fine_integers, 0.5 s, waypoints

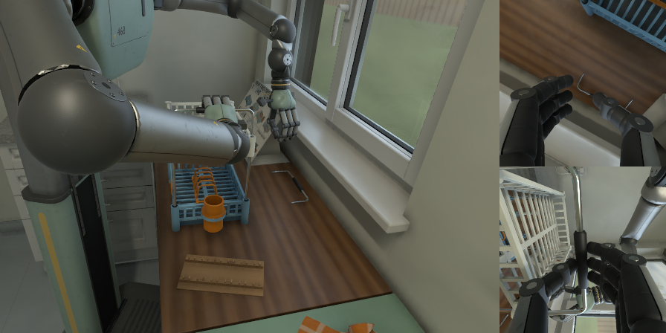R 319 40 391, -34 94 -6, -4 5 100, 10, tips 0 -15 145, 23 13 147, 0 13 146, -23 12 147. L 505 230 264, 13 -18 -97, -66 72 -22, 26, tips 0 23 145, 23 -21 146, 0 -21 147, -23 -21 147. Base. Camera 481 -762 689, -6 87 -49, 99 11 8
31920,4031,39059,3935,-20985,-19858,1038,0,-1538,14513,2303,1336,14651,0,1270,14633,-2303,1204,14705,50457,23014,26387,-11117,28558,-3358,2620,0,2260,14483,2303,-2114,14642,0,-2130,14705,-2303,-2111,14656,0,0,0

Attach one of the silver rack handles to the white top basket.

31974,4220,37215,3978,-20991,-19888,0,0,-181,14002,2303,551,14357,0,598,14357,-2303,401,14387,50484,23029,26374,-11121,28561,-3375,2631,0,2274,14478,2303,-2121,14630,0,-2140,14700,-2303,-2132,14650,-1,-10,-3
